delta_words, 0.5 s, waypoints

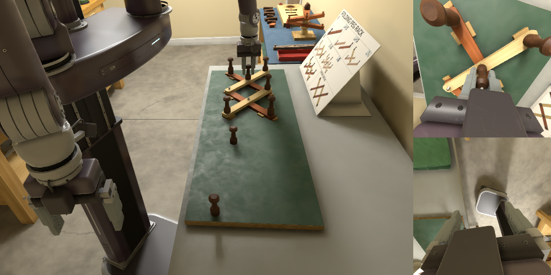R -229 405 303, 0 100 0, -100 0 -4, 94. L 140 550 1147, 0 100 1, 100 0 -5, 26. Base. Camera 633, -4 61 79, 100 7 0

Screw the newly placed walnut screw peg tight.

R right 0 tipaway 0 L up 1 cw 67 close 26 B500500500
